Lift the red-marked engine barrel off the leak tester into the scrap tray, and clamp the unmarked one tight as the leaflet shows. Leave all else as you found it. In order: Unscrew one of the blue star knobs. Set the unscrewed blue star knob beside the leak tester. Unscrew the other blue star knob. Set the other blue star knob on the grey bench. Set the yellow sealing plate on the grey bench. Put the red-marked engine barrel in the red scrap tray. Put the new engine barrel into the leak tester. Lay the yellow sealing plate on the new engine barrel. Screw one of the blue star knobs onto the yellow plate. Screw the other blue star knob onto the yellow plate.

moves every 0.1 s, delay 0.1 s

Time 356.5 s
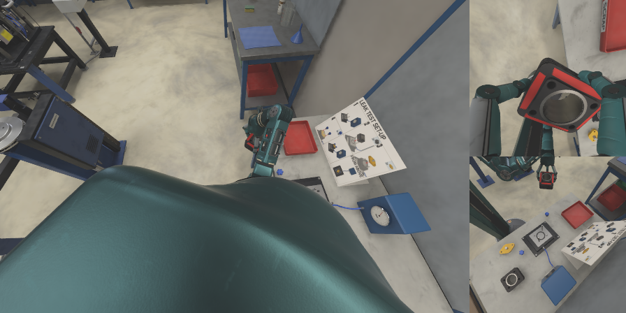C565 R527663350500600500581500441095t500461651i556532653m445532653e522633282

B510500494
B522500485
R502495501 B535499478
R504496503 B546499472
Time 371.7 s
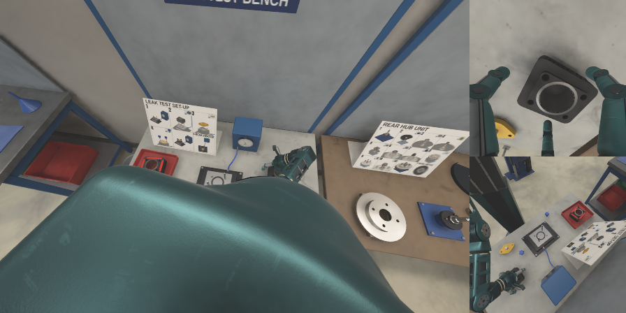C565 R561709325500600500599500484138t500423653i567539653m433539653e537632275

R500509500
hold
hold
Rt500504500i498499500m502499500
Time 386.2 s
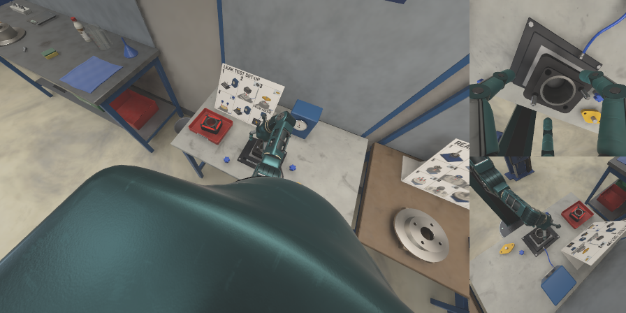C565 R541683357502600498586497450112t500436653i554531652m443533653e528628287

R531483466500508501500t500505500i489494500m510494500
R537494461500508500500t500505500i490494500m510494500
R538499458500508500500t500506500i490494500m510494500
R538501458500507501500t500508500i490494500m510494500
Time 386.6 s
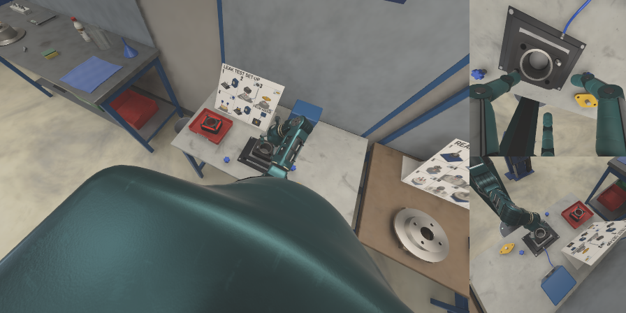C565 R555677342501600499580498440088t500443653i542524652m455526653e532633277

R538503459500507501500t500508500i496498500m510494500
R538507460499507500500t500510500i496498500m505497500
R536514461499508500500t500512500m504498500
R534522462500508500500t500505499i492495498m508496498
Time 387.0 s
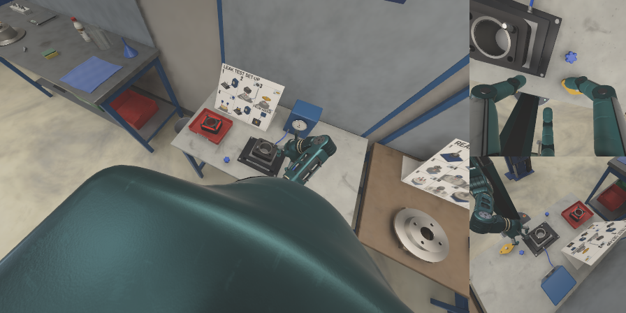C565 R572679323500600499572499431068t500454653i535520653m465520653e537635268

R531531466500508500500t500501500i499500500m501499500
R528537470500507500500t500501500i499499500m501499500
R525538474500507499500t500514497i486492496m514492495
R521535477500506499500t500503500i501501500m499501500
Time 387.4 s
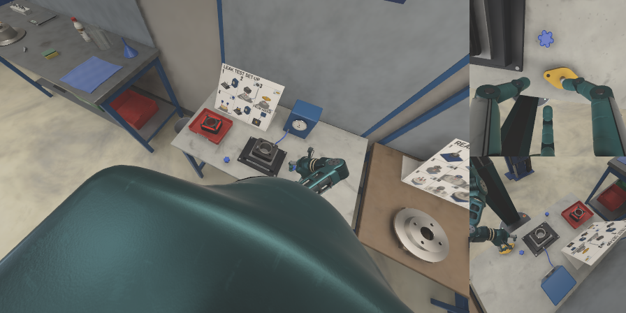C565 R585693309499600500564501423059t500459652i532518652m469518652e540635262

R516527483500504499500t500499501
R510517489500503499500
R504507495
hold
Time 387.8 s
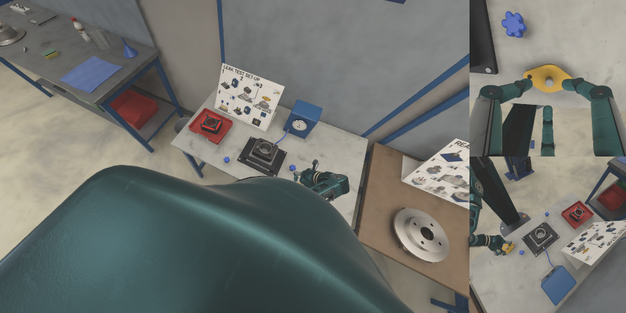C565 R591704302500600500559500419059t500462653i532519652m468519652e543634260

R500500501500500500500
R500500501
hold
hold
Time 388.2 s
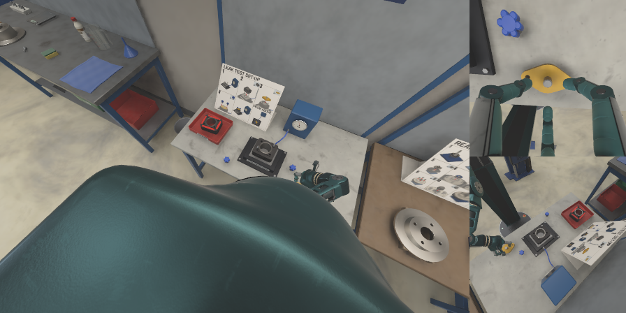C565 R591704302500600500559500419060t500462653i533519652m467519652e543634260

R499507500t500504500i497498500m503498500
R499514500t500510500i493496500m508495500
R500518501t500512500i490494500m510494500
R500518501t500513500i490494500m510494500
